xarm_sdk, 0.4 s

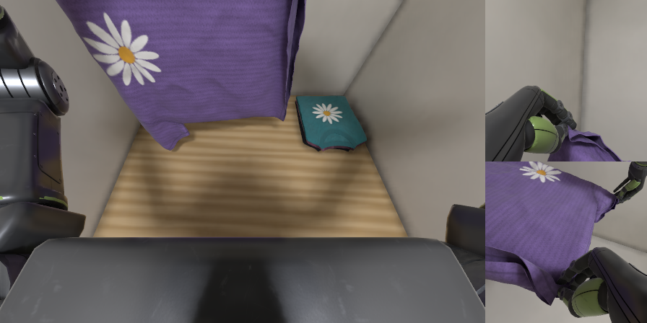R 550 -110 646, 91 0 -41, 2 100 3, 0, tips 17 47 121, 23 60 126, 3 54 124, -12 51 122, -27 53 109. L 548 325 750, 91 1 -41, -29 -68 -67, 0, tips 11 -56 117, 23 -54 124, 2 -61 127, -13 -52 122, -28 -53 109. Base. Head 0 60. Camera 90 0 645, 50 0 -87, 0 -100 0
right.set_servo_cartesian([549.7, -110.4, 646.2, 175.3, 65.6, 174.7])
right.set_gripper_position(0)
right.move_thumb(17.0, 47.5, 121.3)
right.move_index(22.7, 60.3, 126.3)
right.move_middle(3.4, 53.6, 123.6)
right.move_ring(-12.1, 51.2, 121.7)
right.move_little(-27.2, 53.4, 109.3)
left.set_servo_cartesian([548.2, 324.9, 749.9, -121.5, -38.5, -68.5])
left.set_gripper_position(0)
left.move_thumb(11.2, -56.0, 117.2)
left.move_index(22.6, -53.8, 124.5)
left.move_middle(2.0, -61.4, 126.8)
left.move_ring(-12.5, -52.1, 121.7)
left.move_little(-28.0, -53.2, 109.2)
base.move(0.0, 0.0, 0.0)
head.move(0.0, 59.9)

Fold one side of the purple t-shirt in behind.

right.set_servo_cartesian([582.5, -132.7, 649.6, 175.1, 66.2, 174.5])
right.move_thumb(21.1, 80.6, 98.8)
right.move_index(19.5, 33.0, 113.4)
right.move_middle(4.9, 45.7, 119.4)
right.move_ring(-12.1, 51.3, 121.8)
right.move_little(-27.1, 53.4, 109.3)
left.set_servo_cartesian([581.0, 304.3, 756.4, -119.6, -39.1, -69.7])
left.move_thumb(20.3, -78.3, 101.8)
left.move_index(19.2, -34.0, 113.7)
left.move_middle(4.5, -44.1, 118.3)
left.move_ring(-12.4, -51.4, 121.4)
head.move(-0.2, 59.9)
